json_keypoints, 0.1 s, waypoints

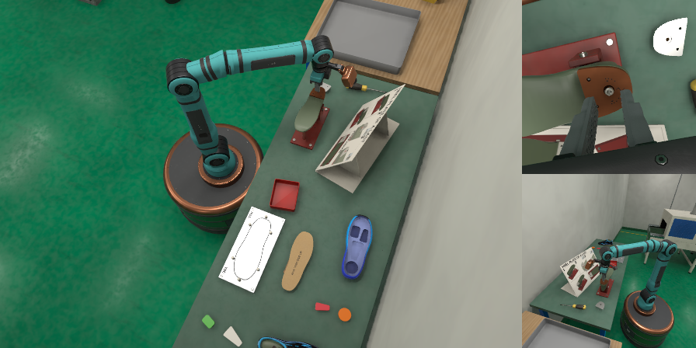R 536 255 191, 0 0 -100, 10 100 0, 26. Base. Camera 750 -811 1588, -21 38 -90, 95 31 -9
{"arm": {"points": [536.2, 254.7, 310.7, 534.1, 232.3, 190.6, 538.6, 277.8, 190.7]}, "base": [0.0, 0.0, 0.000]}

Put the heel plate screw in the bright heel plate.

{"arm": {"points": [535.6, 255.2, 288.4, 534.7, 232.7, 168.3, 539.3, 278.3, 168.5]}, "base": [0.0, 0.3, 0.000]}
